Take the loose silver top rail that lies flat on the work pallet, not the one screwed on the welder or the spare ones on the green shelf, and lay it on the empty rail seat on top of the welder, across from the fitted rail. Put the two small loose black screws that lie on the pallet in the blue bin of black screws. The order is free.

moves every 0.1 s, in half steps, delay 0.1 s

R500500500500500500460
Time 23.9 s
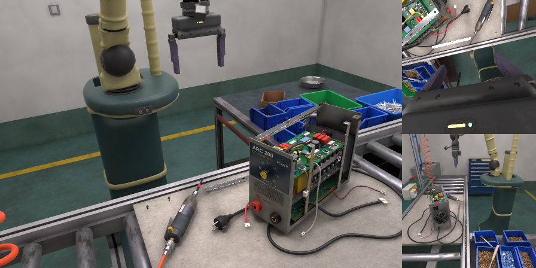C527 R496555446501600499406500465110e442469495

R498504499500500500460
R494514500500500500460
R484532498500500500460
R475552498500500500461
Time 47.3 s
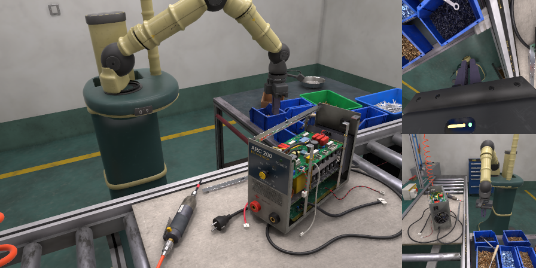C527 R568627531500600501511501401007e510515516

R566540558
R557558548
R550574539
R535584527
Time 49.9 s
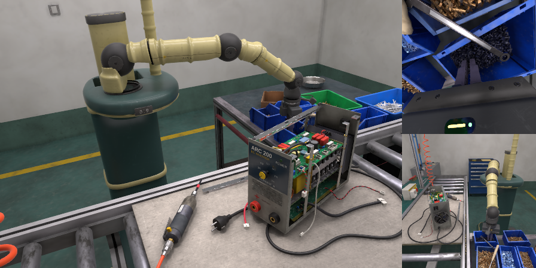C527 R586658547501600501513501401007e521559530

hold
hold
hold
hold
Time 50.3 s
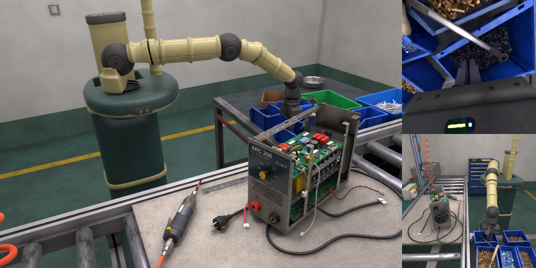C527 R586658547501600501513501401007e521559530

hold
hold
hold
hold
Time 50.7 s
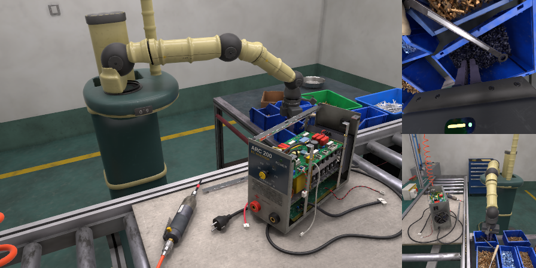C527 R586658547501600501513501401007e521559530

hold
hold
hold
hold
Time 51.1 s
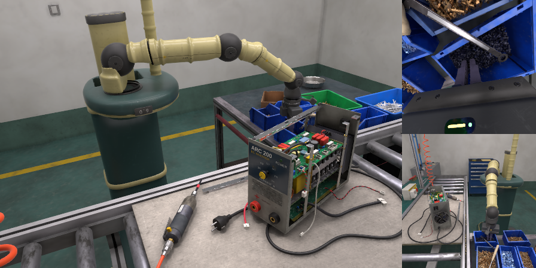C527 R586658547501600501513501401007e521559530

R500500500500498500514
hold
hold
hold
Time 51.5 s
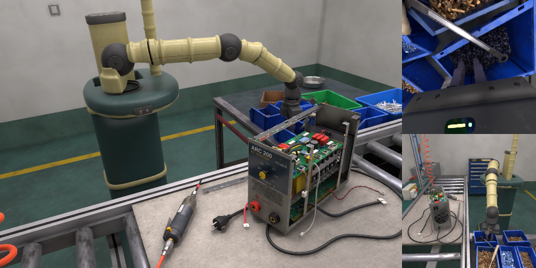C527 R586658547501600501514501401021e521560530

R497496501
R497486501
R500472500
R501446498
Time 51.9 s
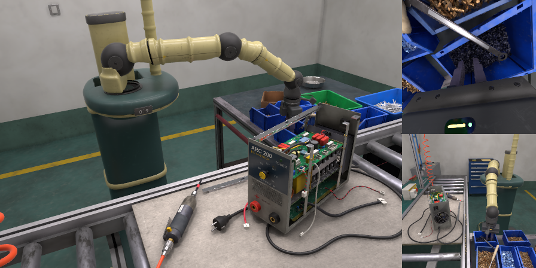C527 R586657547501600501514501401021e521558530

R496424494
R488408485
R482404474499500502524
R474418461
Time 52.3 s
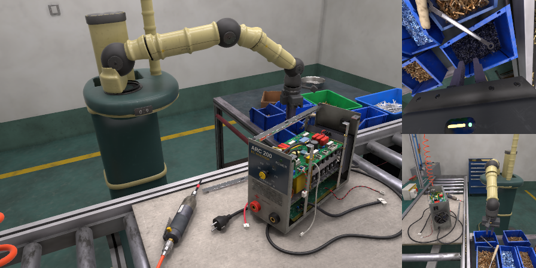C527 R585642545501600501514501401021e520544528

R465444449500498500500
R453468428
R443488416499496502500
R438502412499494502500
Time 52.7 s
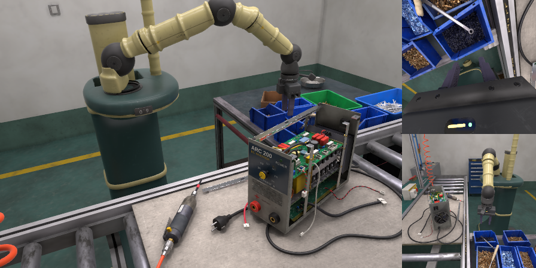C527 R577629534501600501515501401045e515525519

R438508412500492500500
R435508413500492500500
R437508414499492502500
R437506414499490502500
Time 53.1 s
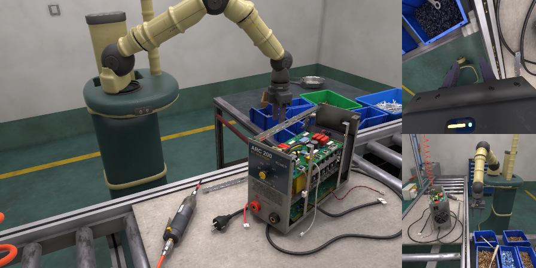C527 R563630514501600501520501402045e509516506

R438504412500490500500
R440500413500490500500
R441500415500490500500
R439500416500492500500
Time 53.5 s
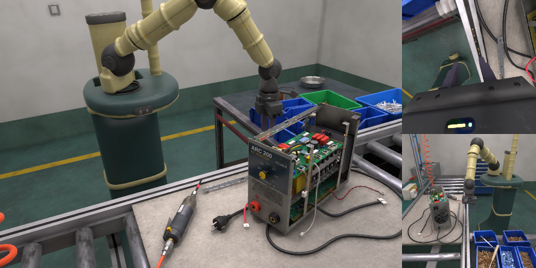C527 R550631495501600501527500404045e503510493

R435500415497492501500
R437502409497492501500
R442508411
R454518426500498500500
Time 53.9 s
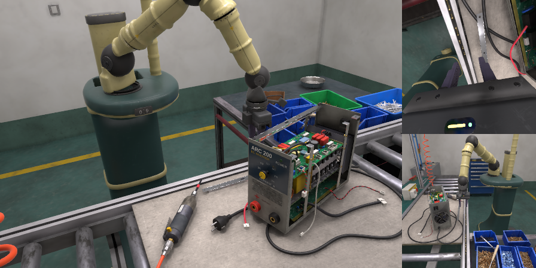C527 R536632476501600500534500406045e494507480

R465530443
R477542462
R485546476
R492536487
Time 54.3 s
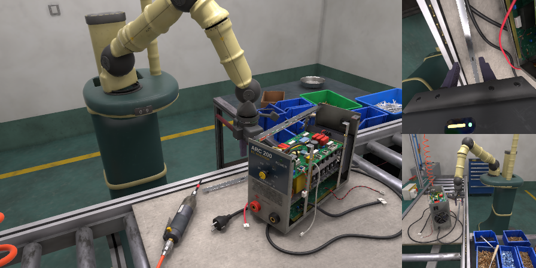C527 R528638463501600500535500406045e491511471

R496522492
hold
hold
hold
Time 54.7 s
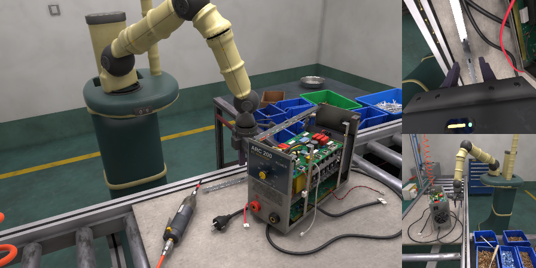C527 R527644461501600500534500406045e493515469

R501500503
hold
hold
hold
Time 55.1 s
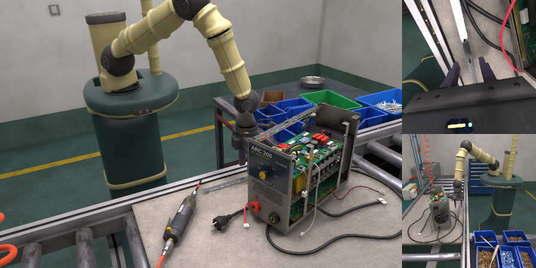C527 R527644461501600500535500406045e493515469

hold
hold
hold
hold
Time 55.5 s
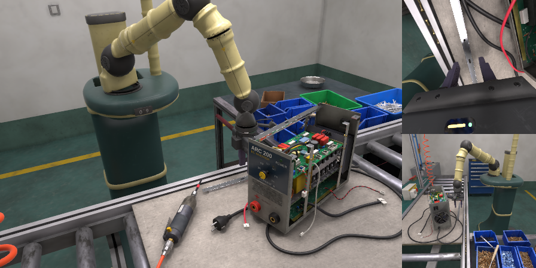C527 R527644461501600500535500406045e493515469

hold
hold
hold
hold
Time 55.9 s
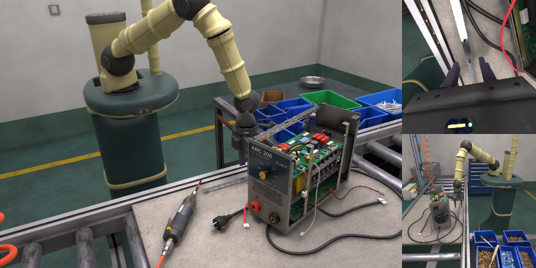C527 R527644461501600500535500406045e493515469

hold
hold
hold
hold
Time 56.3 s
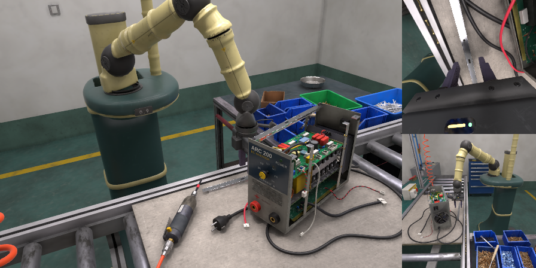C527 R527644461501600500534500406045e493515469

R500500500
hold
hold
hold
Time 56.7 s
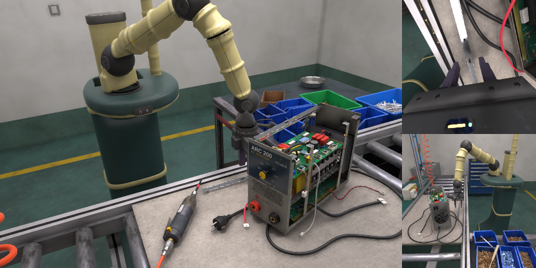C527 R527644461501600500535500406045e493515469

hold
hold
hold
hold
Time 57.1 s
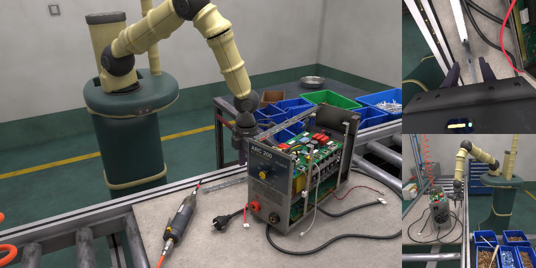C527 R527644461501600500535500406045e493515469

hold
hold
hold
hold
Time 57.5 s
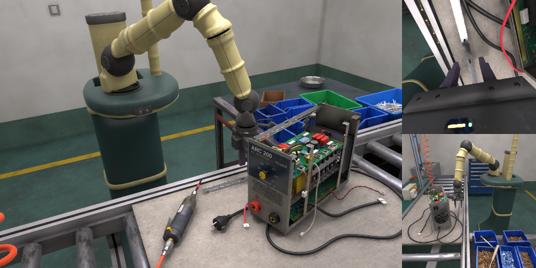C527 R527644461501600500535500406045e493515469

hold
hold
hold
hold
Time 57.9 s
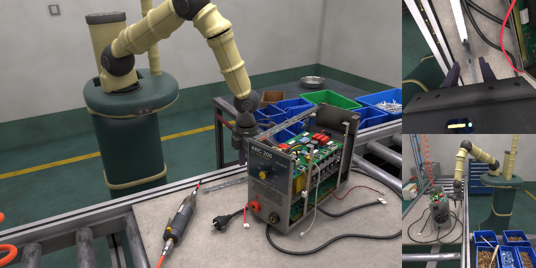C527 R527644461501600500535500406045e493515469

hold
hold
hold
hold
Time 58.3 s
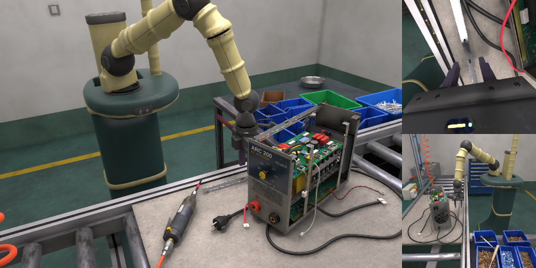C527 R527644461501600500535500406045e493515469

hold
hold
hold
hold
hold
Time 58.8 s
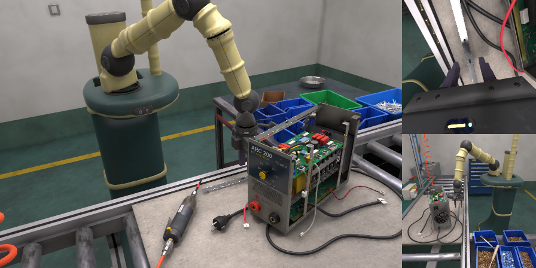C527 R527644461501600500535500406045e493515469

hold
hold
hold
hold
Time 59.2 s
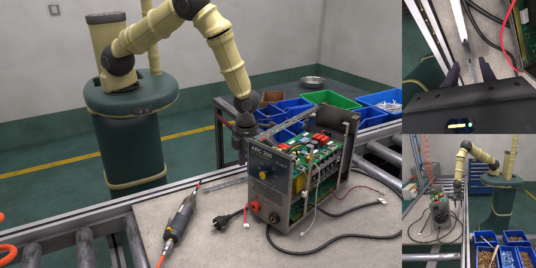C527 R527644461501600500535500406045e493515469

hold
R499498502
hold
R499500497
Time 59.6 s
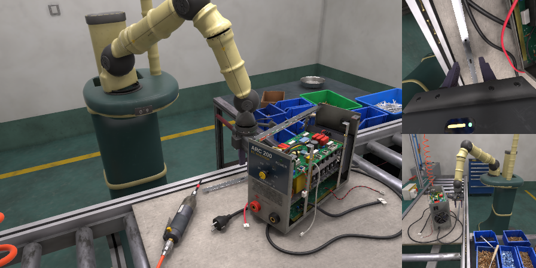C527 R527644462501600500535500406045e493515469

hold
hold
hold
hold
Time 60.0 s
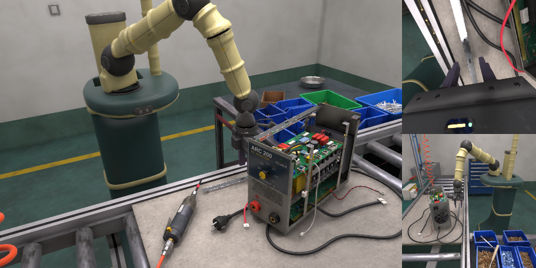C527 R527644461501600500534500406045e493515469

hold
hold
hold
hold
hold
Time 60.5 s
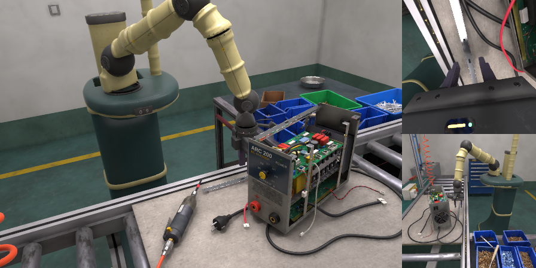C527 R527644461501600500534500406045e493515469

hold
hold
hold
hold
